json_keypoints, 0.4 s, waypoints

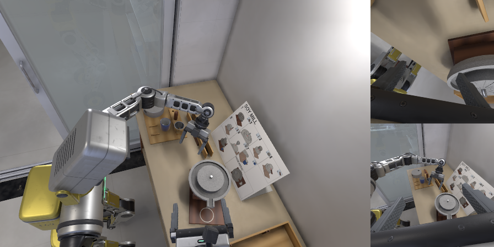R 383 -150 568, 16 89 -42, 97 -7 21, 110. L 474 247 158, -34 -42 -84, 76 -64 1, 97. Base. Camera 259 -297 1162, 17 55 -81, 98 -14 11
{"right": {"points": [363.6, -257.2, 618.3, 319.2, -145.2, 554.2, 445.9, -154.6, 581.9]}, "left": {"points": [515.6, 297.5, 258.6, 519.0, 209.7, 158.1, 429.7, 285.0, 157.3]}, "base": [0.0, 0.0, 0.000]}

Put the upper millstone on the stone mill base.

{"right": {"points": [363.5, -257.3, 618.3, 319.1, -145.2, 554.2, 445.7, -154.6, 582.0]}, "left": {"points": [477.7, 354.2, 254.3, 457.7, 279.0, 145.8, 407.3, 384.4, 145.0]}, "base": [-0.1, 0.0, 0.000]}
